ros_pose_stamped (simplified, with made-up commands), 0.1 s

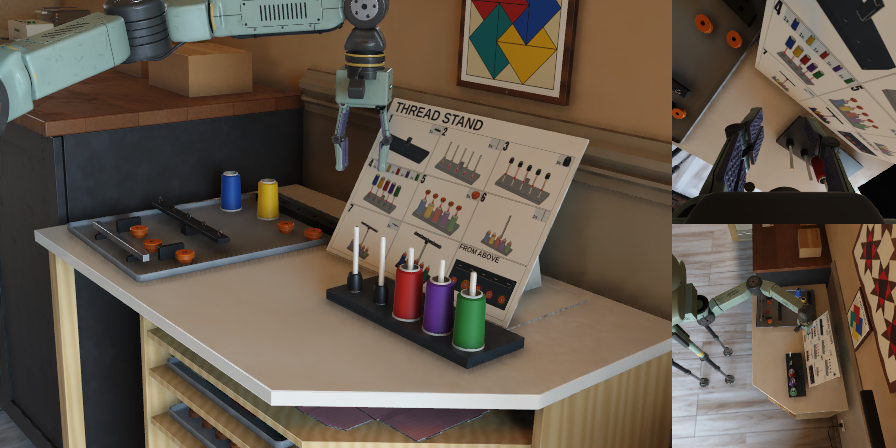R 820 -168 193, 0 0 -100, 56 -83 1, 54. Base. Camera -231 -1182 538, 67 68 -30, 72 -69 2
pose: {position: {x: 0.8197, y: -0.1684, z: 0.1928}, orientation: {x: 0.956, y: 0.293, z: 0.001, w: 0.003}}
gripper: {position: 0.0537}
base: {forward: 0.0000, left: 0.0000, turn_left: 0.000}

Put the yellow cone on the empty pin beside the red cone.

pose: {position: {x: 0.8343, y: -0.1162, z: 0.1848}, orientation: {x: 0.957, y: 0.289, z: 0.000, w: -0.002}}
base: {forward: 0.0001, left: 0.0000, turn_left: 0.000}
